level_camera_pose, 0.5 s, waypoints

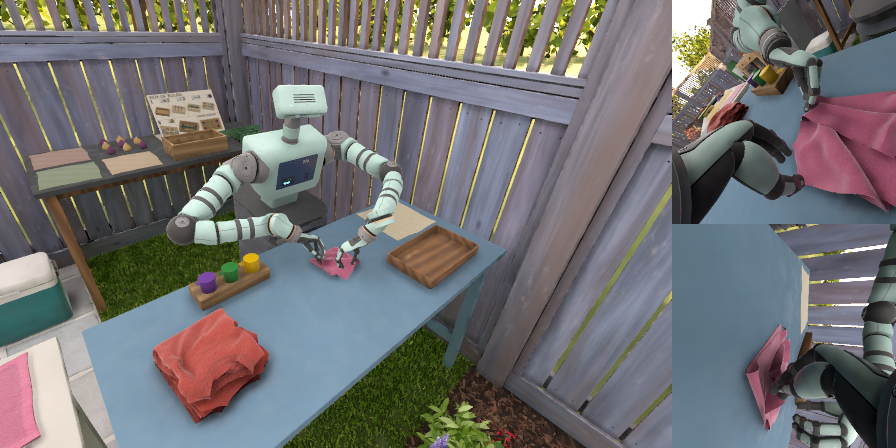R -28 743 951, 49 75 -45, 72 -6 69, 0, tips 11 46 102, 18 36 103, 2 41 105. L 71 722 902, -3 100 -1, 94 3 34, 27, tips 13 -20 104, 17 -59 105, 3 -59 105. Base. Camera 775, 2 53 85, 100 -4 0
R493686488549575455572494569000t500500500i500500500m500500500 L518681475497600499594503534027t500500500i500500500m500500500 B500500500

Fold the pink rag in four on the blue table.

Rt505518491i497487492m502493496 L517690474497600499594503535027t500501500m500499500
